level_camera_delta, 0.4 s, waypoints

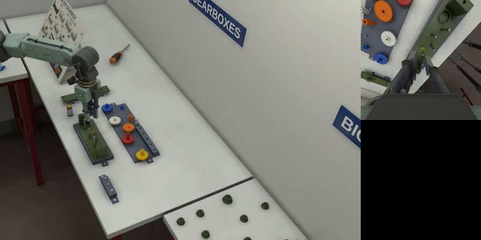R -245 1017 1152, 0 100 1, -48 1 -88, 18. Base. Camera 1921, 6 66 75, 100 -9 0

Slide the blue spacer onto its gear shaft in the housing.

R525493538500466500500 B500500500
